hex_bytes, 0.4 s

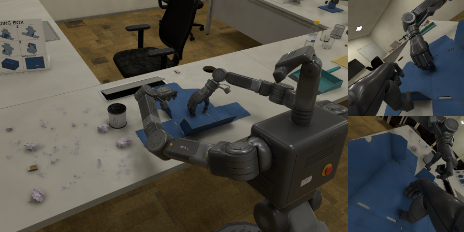R 183 946 1254, -1 100 0, -90 -1 -44, 43, tips 15 17 124, 20 74 125, 4 76 125, -12 77 122, -28 79 109. L 33 893 1244, 25 91 32, -57 41 -71, 28, tips 16 -18 106, 16 -78 108, 6 -44 74, -10 -40 66, -21 -39 60. Base. Camera 963, 3 61 79, 100 -6 0

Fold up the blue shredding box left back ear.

7FF7FC8018008008009268008008008008008008008008008008008008008008008287958227F67EC7EBA9380280E803800800800800800800800800800800800800800800800
